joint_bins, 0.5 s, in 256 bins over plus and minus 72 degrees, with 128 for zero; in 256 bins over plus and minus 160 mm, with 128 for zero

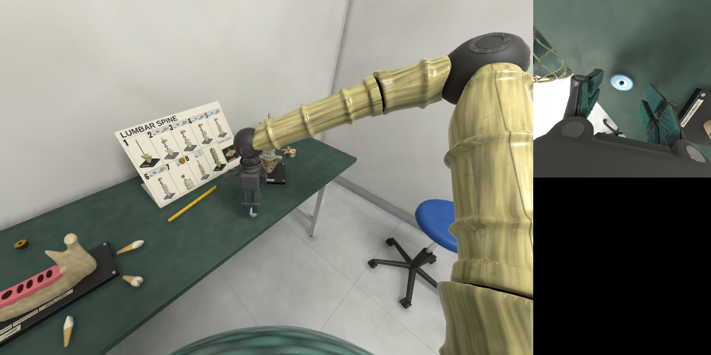R joints 120 27 58 116 -71 -64 -2, 624 -9 65, 0 0 -100, 98 -18 0, 68. Torso joints 505. Base. Head -6 40. Camera 135 -9 583, 76 -8 -65, -10 -99 0

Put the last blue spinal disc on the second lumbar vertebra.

125 127 125 128 123 132 132 155 127 128 128 128 128 128
